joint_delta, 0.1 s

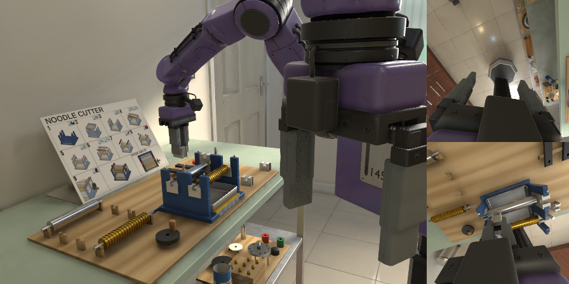R joints 142 -7 -66 112 63 -75 7, 325 -539 185, -1 0 -100, -92 -40 1, 19. L joints 151 32 51 97 -8 -107 80, 461 158 318, 0 0 -100, 0 -100 0, 94. Torso joints 744. Base. Camera 673 349 456, -44 -86 -26, -89 46 -4

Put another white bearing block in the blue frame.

R493476555493510509468481 L500500500501500501500500 B500500500
